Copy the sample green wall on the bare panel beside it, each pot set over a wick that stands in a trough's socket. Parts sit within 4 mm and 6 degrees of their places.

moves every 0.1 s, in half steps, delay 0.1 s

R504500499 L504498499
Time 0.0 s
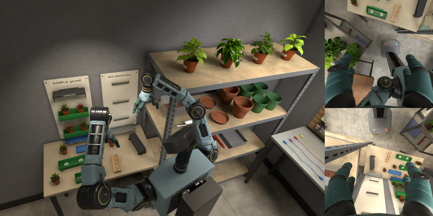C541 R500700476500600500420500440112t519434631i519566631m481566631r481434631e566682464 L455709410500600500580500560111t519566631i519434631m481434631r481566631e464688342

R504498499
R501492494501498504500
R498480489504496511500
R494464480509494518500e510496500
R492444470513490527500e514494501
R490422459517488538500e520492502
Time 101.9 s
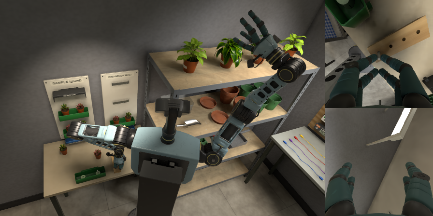C541 R582564445431467564477425438112t519434631i519566631m481566631r481434631e613653434 L461838473500600501518500598005t518511631i519490631m481492631r481507631e408732454

L500478498t500492497i500512495m500508495r500492495
L500460498t500490497i500515494m500511494r500489494
L498454500t500491497
L489458502500498500500
L459466510500490500500
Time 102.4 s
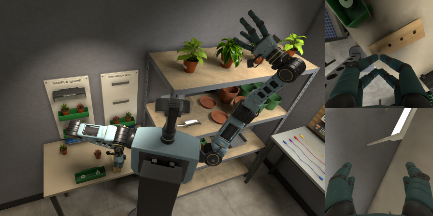C541 R582564445431467564477425438112t519434631i519566631m481566631r481434631e613653434 L461834473500600501518500598001t518509631i519491631m481494630r481506630e407729453

L425470520500482500500
L392470521500474500500
L370468517500466500500
L359466500500460500500e496406440
L359466480500456500500
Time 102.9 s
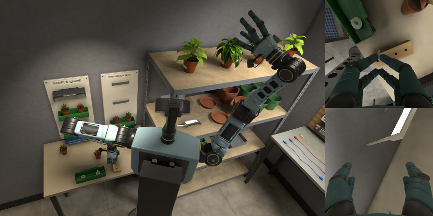C541 R582564445431467564477425438112t519434631i519566631m481566631r481434631e613653434 L447827475500600500507500600001t518509631i519491631m481494630r481506630e405716447

L367472451500456500500
L374482426500456500500
L382494409500458500500
L387502404500460500500
L403506415500468500500
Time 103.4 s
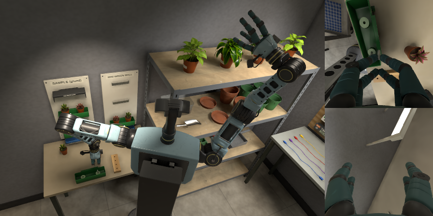C541 R582564445431467564477425438112t519434631i519566631m481566631r481434631e613653434 L421823466501600500477500597001t518509631i519491631m481494630r481506630e406699437

L420508431500476500500
L448506457
hold
hold
hold
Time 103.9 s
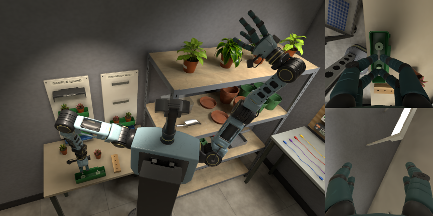C541 R582564445431467564477425438112t519434631i519566631m481566631r481434631e613653434 L407825453501600500462501593001t518509631i519491631m481494630r481506630e407695436

hold
hold
L502516498502498502500
L504532499503498505500
L504544501
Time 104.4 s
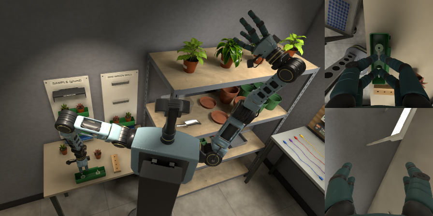C541 R582564445431467564477425438112t519434631i519566631m481566631r481434631e613653434 L406826453501600500462500592001t518509631i519491631m481494630r481506630e407695436

L504544501
L502540500
L502536500
L500536500
L502534500
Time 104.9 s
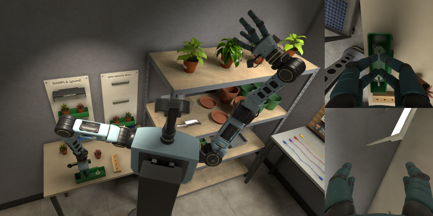C541 R582564445431468564477425438112t519434631i519566631m481566631r481434631e613653434 L406834453499600501461499592001t518509631i519491631m481494630r481506630e405704436

L502526498
hold
hold
hold
hold
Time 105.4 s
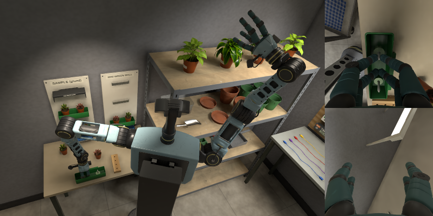C541 R582564445431467564477425438112t519434631i519566631m481566631r481434631e613653434 L407838453499600501461499592001t518509631i519491631m481494630r481506630e404708438

Lt500494497i500511495m500508496r500492496
L500496498t500498499i500504499m500503499r500497499
Lt500501500i500499500m500499500r500501500
Lt500503500i500497500m500497500r500503500
Lt500505500i500495500m500495500r500505500
Lt500506500i500493499m500493500r500507500
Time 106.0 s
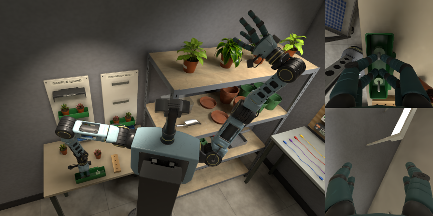C541 R582564445431467564477425438112t519434631i519566631m481566631r481434631e613653434 L406838453499600501461499592006t518512631i519489631m481492630r481508630e404708438

Lt500504500i500495500m500494501r500507501
Lm500495501
hold
hold
L502486500r500501500
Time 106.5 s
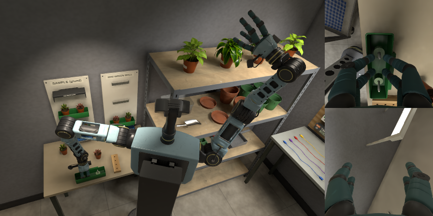C541 R582564445431467564477425438112t519434631i519566631m481566631r481434631e613653434 L406838453499600501461499592016t518516631i519484631m481485631r481515631e404708438

L502474500
L506468499
L511468498
L526474493
L540480486498502498500
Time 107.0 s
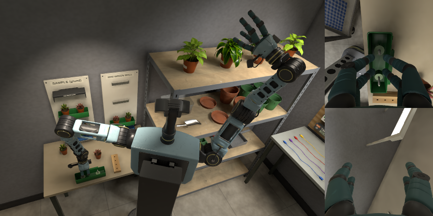C541 R582564445431467564477425438112t519434631i519566631m481566631r481434631e613653434 L407833453499600501461499592016t518516631i519484631m481484631r481516631e405704436

L549484481
L549488481
L536492485
L522496492
hold
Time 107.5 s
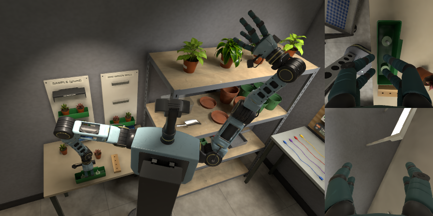C541 R582564445431467564477425438112t519434631i519566631m481566631r481434631e613653434 L415831450500600501462499593016t518516631i519484631m481484631r481516631e405702432

hold
hold
L502514498
L505530497498498500500
L504546499
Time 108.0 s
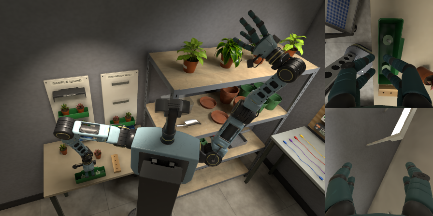C541 R582564445431467564477425438112t519434631i519566631m481566631r481434631e613653434 L416832450500600500462500593016t518516631i519484631m481484631r481516631e405702432

L504552499t500495500i500506500m500505500r500495500
L502552498
L502546500500500502500t500495500i500506500m500505500r500495500
L502532500t500495500i500506500m500505500r500495500
Lt500495500i500506500m500505500r500495500
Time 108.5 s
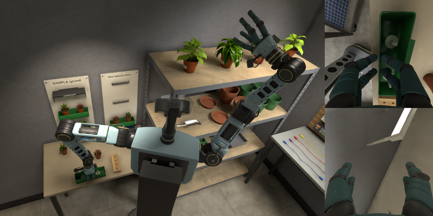C541 R582564445431468564477425438112t519434631i519566631m481566631r481434631e613653434 L416841450500600500461501592005t518511631i519490631m481489631r481511631e404711436

Lt500495500i500506500m500505500r500495500
Lt500499499i500502499m500501499r500499499
Lt500489494i500518490m500517491r500483491
Lt500478486i500533476m500532478r500468478
Lt500472481i500540465m500539467r500460467
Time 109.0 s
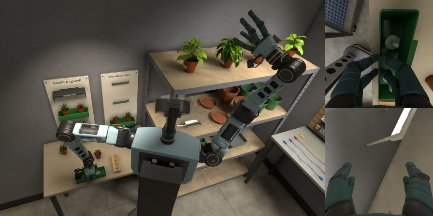C541 R582564445431467564477425438112t519434631i519566631m481566631r481434631e613653434 L416843450500600499461500592000t518507630i519494631m481493630r481507630e404713437

L500498498i500539466m500538468r500462468
L500496498
L502488498
L504476503
L512462523
L522452545
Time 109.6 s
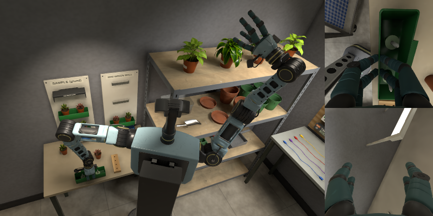C541 R582564445431467564477425438112t519434631i519566631m481566631r481434631e613653434 L416842450500600499461500592000t518506630i519494631m481494630r481506630e404712437

L532436572
L543426592
L548418606
L551414612
L552414615
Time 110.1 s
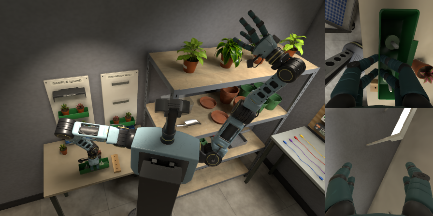C541 R582564445431467564477425438112t519434631i519566631m481566631r481434631e613653434 L422830464499600499461500592000t518506630i519494631m481494630r481506630e405706435

L552414615
L552414615
L551414612
L550414614
L552414615
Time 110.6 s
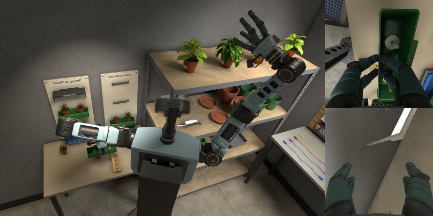C541 R582564445431467564477425438112t519434631i519566631m481566631r481434631e613653434 L431813486499600499461501592000t518506630i519494631m481494630r481506630e404707437

L552414615
L555414613
L552414615
L552416615
L552416615
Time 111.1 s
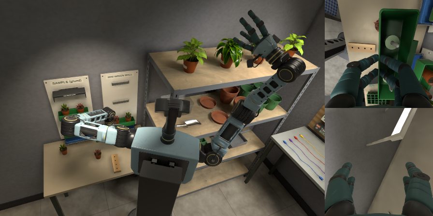C541 R582564445431468564477425438112t519434631i519566631m481566631r481434631e613653434 L441797509499600499461501592000t518506630i519494631m481494630r481506630e405715448

L553416613e533536598
L553414613e545532603
L553412613e554524607
L553414613e562516606
L553416611
